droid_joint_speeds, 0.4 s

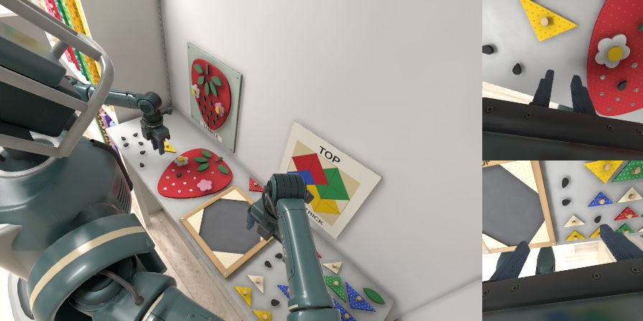R joints 94 71 -87 123 -85 95 -132, 369 -288 169, 1 0 -100, 8 -100 0, 110. L joints 53 68 -61 125 75 -93 62, 358 282 65, 0 1 -100, 15 -99 -1, 28. Torso joints 383. Base. Camera 79 -434 742, 52 49 -70, 75 -66 9

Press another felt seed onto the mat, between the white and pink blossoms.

[0.00, 0.00, 0.00, 0.00, 0.00, 0.00, 0.00, 0.00, -0.22, 0.73, 0.10, -0.30, 0.28, 0.45, -0.57, 0.75, 0.000, 0.000, 0.000, 0.000]
